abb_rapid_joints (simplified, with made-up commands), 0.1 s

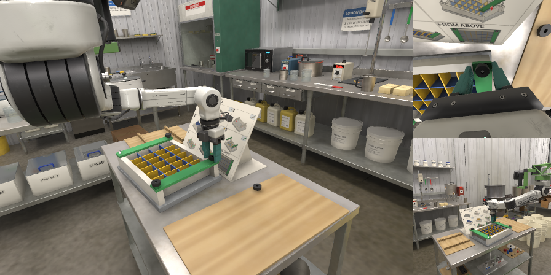R joints -81 74 95 87 -74 -84 159, 745 270 104, 0 0 -100, 23 -97 0, 44. Torso joints 528. Base. Camera 331 -412 526, 46 79 -39, 85 -53 -7
MoveAbsJ [-80.5,73.7,95.0,87.0,-73.9,-84.2,158.9], v10, fine, tool0;
g_MoveTo 43.8;
Set_torso [527.8];
Set_base [0.0,0.0,0.0];

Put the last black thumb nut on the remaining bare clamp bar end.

MoveAbsJ [-80.6,73.3,94.5,87.1,-73.5,-84.7,159.0], v20, fine, tool0;
Set_torso [526.3];
Set_base [0.0,-0.1,0.0];
